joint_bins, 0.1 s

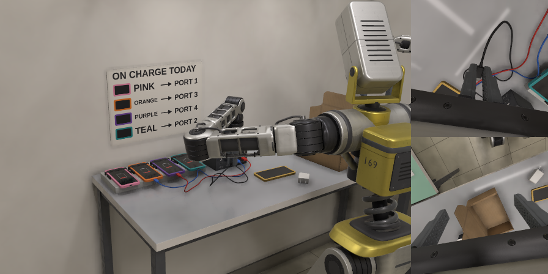R joints 1 125 30 120 -45 94 -139, 290 -281 1139, 0 0 -100, 0 100 0, 110. L joints 72 56 -68 111 83 -100 -3, 415 242 923, 0 -1 -100, 83 56 -1, 11. Torso joints 380. Base. Camera -833 935 1518, 85 -40 -33, -42 -91 2

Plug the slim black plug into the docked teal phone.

128 128 128 128 128 128 128 255 128 126 128 113 125 128 140 0 128 128 128 128
